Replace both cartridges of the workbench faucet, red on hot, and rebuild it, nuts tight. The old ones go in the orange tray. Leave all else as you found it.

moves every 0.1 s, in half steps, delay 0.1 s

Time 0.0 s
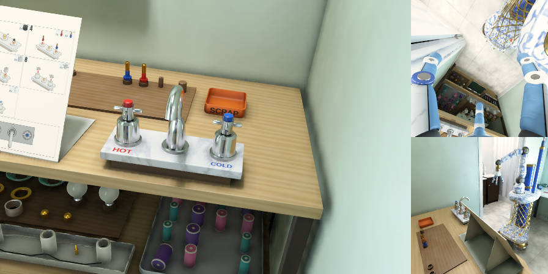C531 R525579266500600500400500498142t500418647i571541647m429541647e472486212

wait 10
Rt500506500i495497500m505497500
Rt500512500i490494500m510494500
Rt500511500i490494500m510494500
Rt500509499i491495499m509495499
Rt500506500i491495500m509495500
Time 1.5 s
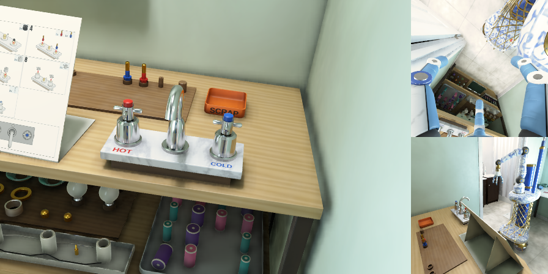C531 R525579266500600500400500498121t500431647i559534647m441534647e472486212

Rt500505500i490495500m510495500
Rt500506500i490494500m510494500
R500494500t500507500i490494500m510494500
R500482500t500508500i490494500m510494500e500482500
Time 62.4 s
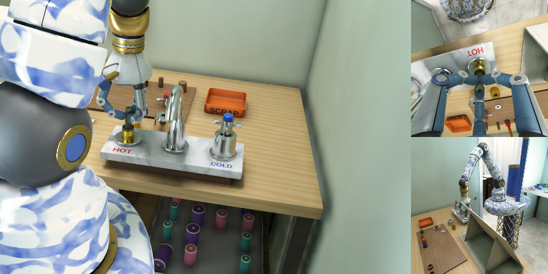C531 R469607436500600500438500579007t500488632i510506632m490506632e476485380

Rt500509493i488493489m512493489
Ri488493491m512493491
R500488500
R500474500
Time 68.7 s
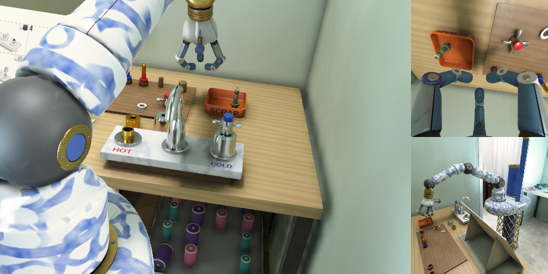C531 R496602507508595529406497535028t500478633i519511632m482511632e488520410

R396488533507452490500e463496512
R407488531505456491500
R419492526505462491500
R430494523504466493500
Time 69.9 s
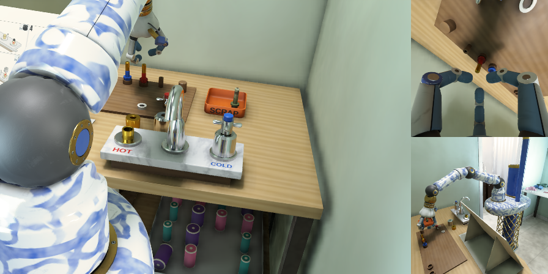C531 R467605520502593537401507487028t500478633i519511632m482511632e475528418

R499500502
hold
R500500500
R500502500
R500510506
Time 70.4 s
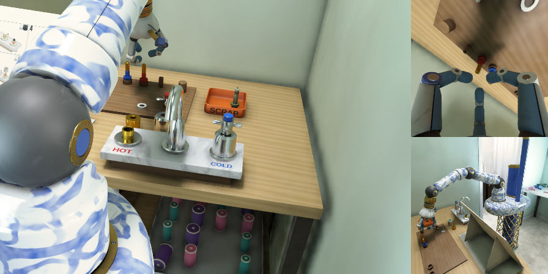C531 R467606520502593538401507488028t500478633i519511632m482511632e475528418

R500522513
R500536521
R501544525
R502548521
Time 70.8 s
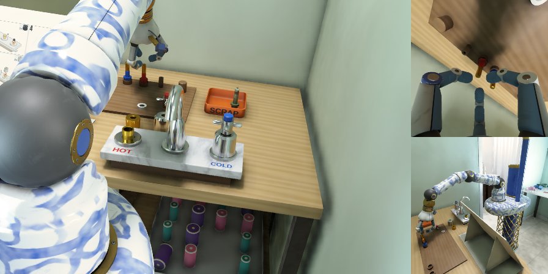C531 R467613524502593537401507487028t500478633i519511632m482511632e472538421

R500544515t500503500i498499500m502499500
R500534508t500505500i496498500m504498500
R501522504t500505500
R499512502t500504500i496498500m504498500
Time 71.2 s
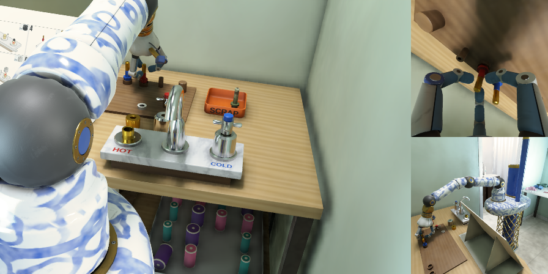C531 R467620526502593537401507487020t500482633i516509632m484509632e471545423

Rt500504500i496498500m504498500
R500498500t500504500i496498500m504498500
Rt500504500i496498500m504498500
R500498500499502502500t500504500i496498500m504497500
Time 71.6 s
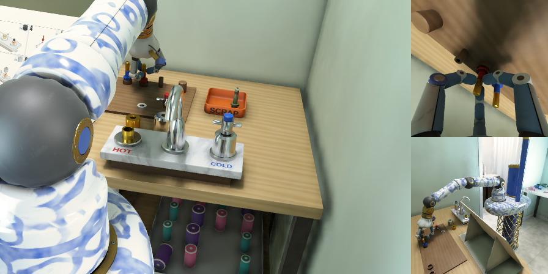C531 R467621526502593538401507487011t500487633i512507633m488507632e471546423

Rt500500499i499499499m500499499
R500500500500500500500t500503497i494497496m505497496
Rt500507494i490494491m510494491
Rt500510493i487493489m513493490
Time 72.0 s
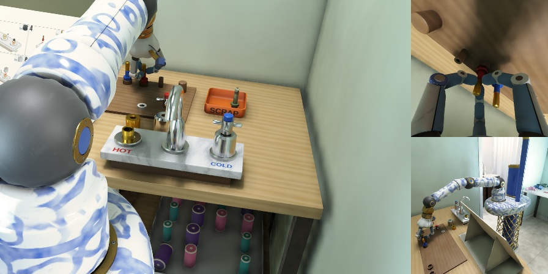C531 R467621526501593537401506488009t500488632i511507632m490506631e470546423

hold
R500496500m511494492
R499486498
R500472492i488493491
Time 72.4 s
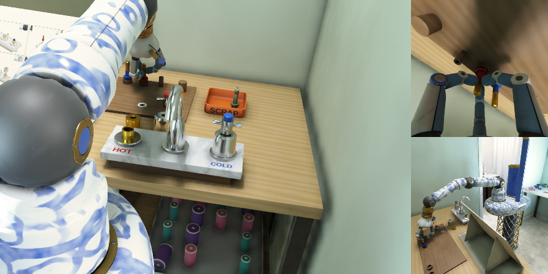C531 R467620526502593537401506488008t500488632i511506631m491506631e471545423

R501454484
R499442475t500507495i491494494m508495494
R501446463498506501500t500506497i493496496m506496496
R500458450495512503500t500506496i493495495m507495495
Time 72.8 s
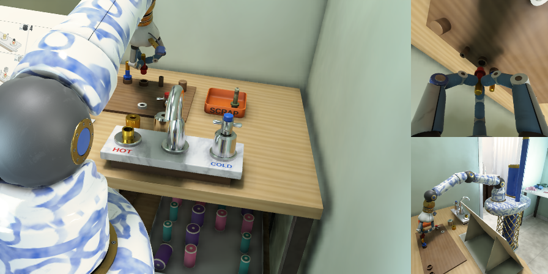C531 R467609521502593537401506490007t500488632i510506631m491506631e474531419

R502468423493522504500t500507495i491495494m508495494
R502476396488532505500t500508494i490494492m509494493
R503478378486538506500t500509494m510493493
R506478370485542508500
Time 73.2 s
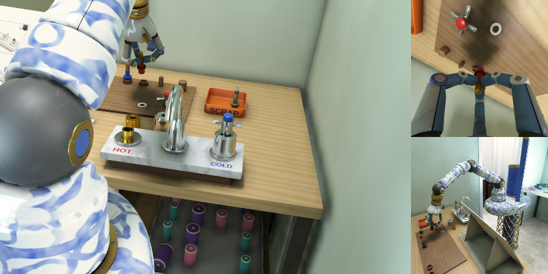C531 R467603500506595531401503511007t500488632i510506631m491506631e475510408

R505478366485542508500i490493492
R504478368485542508500
R504480374483542507500
R504480382483538507500
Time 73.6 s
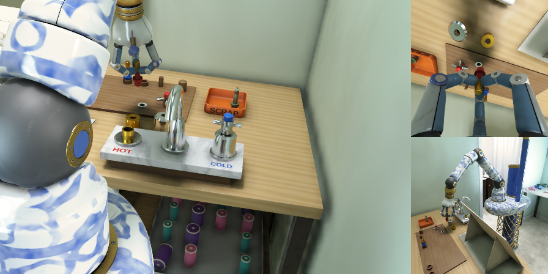C531 R468599472508598520409499541007t500488632i510506631m491506631e473493392

R503482392486534506500
R505484401488532507500
R503486413488530505500
R502488423490526505500
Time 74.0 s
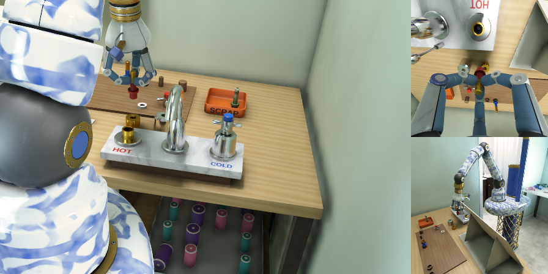C531 R469595448508599510423500564007t500488632i510506631m491506631e470484379

R501492435490522505500
R502496446493518504500
R502510459493514502500
R500522471496510501500t500506495i494495495m505495495
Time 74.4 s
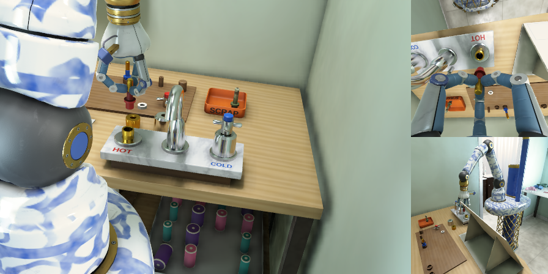C531 R470596437506600504432501573007t500488632i510506631m491506631e469481372

R500530485498504501500
R500530494
R501522498m506495496
R500514500
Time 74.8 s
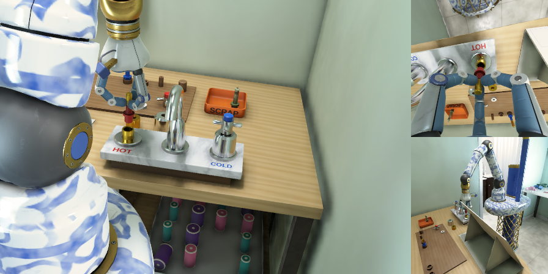C531 R470601436506600504432501573007t500488632i510505631m490505631e469482374

hold
R502502501
hold
hold
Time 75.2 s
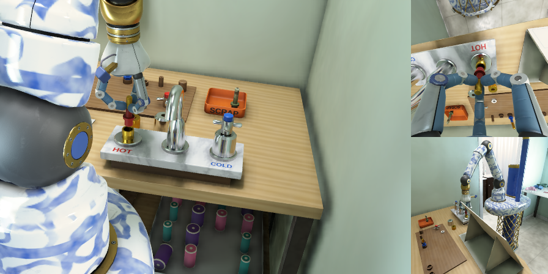C531 R470602436506600504432501573007t500488632i510505631m490505631e470482375

hold
R498504499499500498500
R498508501497500497500
R497510503497500497500
R499510504499500498500
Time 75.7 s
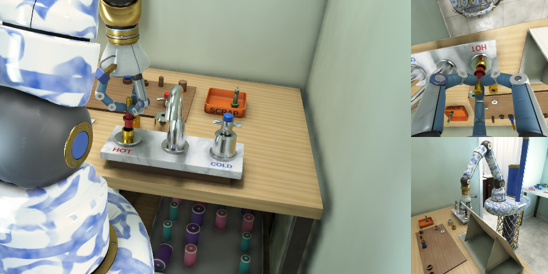C531 R469603436507600502432504573007t500488632i510505631m490505631e469483377

R500512500
R500512500
R500510500
R500510500
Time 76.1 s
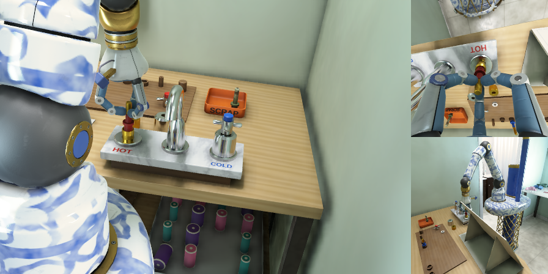C531 R469606436508600502432504573007t500488632i510505631m490505631e469484379

R500510500
R500510500e508504509
R500512500
R500512500
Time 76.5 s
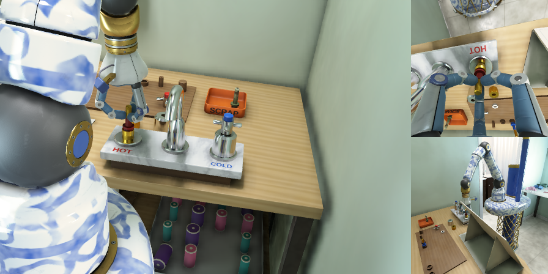C531 R469608436508600502432504573007t500488632i510505631m490505631e470485381

R500500500t500507495m506494496
Rt500509494i492495494m507494495
hold
hold
